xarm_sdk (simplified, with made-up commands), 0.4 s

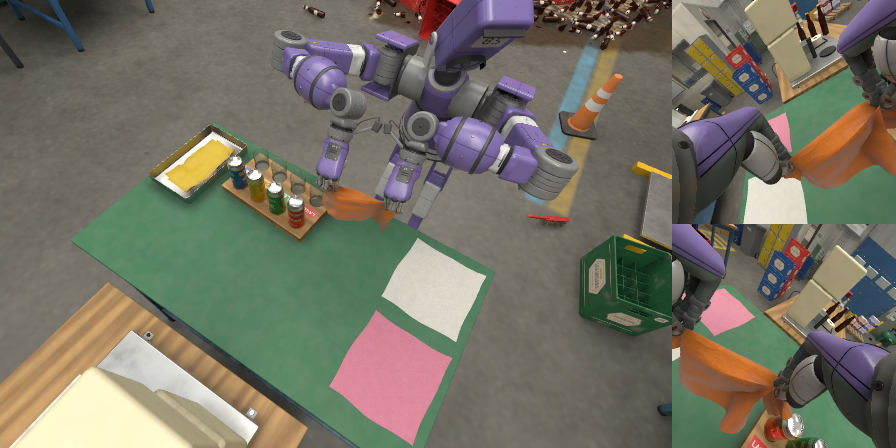R 500 -106 269, 0 0 -100, 98 18 0, 0, tips 14 35 123, 21 45 124, 4 45 125, -13 47 122. L 468 47 269, 1 0 -100, -98 -18 -1, 0, tips 15 -37 123, 17 -49 125, 5 -41 123, -13 -47 122. Base. Camera 1026 172 1035, -48 -23 -85, -53 85 6
right.set_servo_cartesian([500.2, -106.1, 268.6, 179.9, 0.2, 100.4])
right.set_gripper_position(0)
right.move_thumb(14.2, 35.4, 123.5)
right.move_index(20.9, 44.8, 123.7)
right.move_middle(3.7, 45.3, 124.6)
right.move_ring(-12.6, 46.6, 122.0)
left.set_servo_cartesian([468.0, 47.4, 268.8, -179.6, 0.2, -79.7])
left.set_gripper_position(0)
left.move_thumb(15.3, -37.0, 122.7)
left.move_index(17.1, -49.0, 124.9)
left.move_middle(4.9, -40.9, 122.6)
left.move_ring(-12.8, -47.3, 121.9)
base.move(0.0, 0.0, 0.0)

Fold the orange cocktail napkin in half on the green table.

right.set_servo_cartesian([469.2, -88.9, 245.1, 180.1, 0.0, 94.8])
right.move_thumb(17.5, 53.1, 116.4)
right.move_index(19.3, 34.7, 118.7)
right.move_middle(5.1, 40.8, 121.5)
left.set_servo_cartesian([452.1, 66.2, 245.7, -179.7, 0.2, -85.4])
left.move_thumb(17.1, -52.4, 116.9)
left.move_index(19.1, -34.8, 118.5)
left.move_middle(4.9, -40.2, 122.2)
base.move(0.1, 0.1, 0.0)
